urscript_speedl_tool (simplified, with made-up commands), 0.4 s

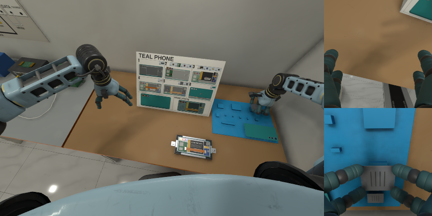R 524 639 381, 1 100 0, 17 0 99, 34, tips 19 -25 110, 19 25 111, -19 25 110, -19 -25 110. L -206 477 319, 0 100 0, 99 0 11, 112, tips 19 66 131, 19 -66 131, -19 -66 131, -19 66 131. Base. Camera 665, 0 86 51, 100 0 0

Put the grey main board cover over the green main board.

right: speedl(in_tool([0.080, -0.059, -0.077, 0.00, 0.00, 0.00]), a=5)
right: rq_move(211)
right: set_thumb([0.000, 0.000, 0.000])
right: set_index([0.000, 0.000, 0.000])
right: set_middle([0.000, -0.001, -0.002])
right: set_ring([0.000, 0.000, 0.000])
left: speedl(in_tool([0.000, 0.000, 0.000, 0.00, 0.00, 0.00]), a=5)
left: rq_move(0)
left: set_thumb([0.000, 0.000, 0.000])
left: set_index([0.000, 0.000, 0.000])
left: set_middle([0.000, 0.000, 0.000])
left: set_ring([0.000, 0.000, 0.000])
set_base([0.000, 0.000, 0.000])
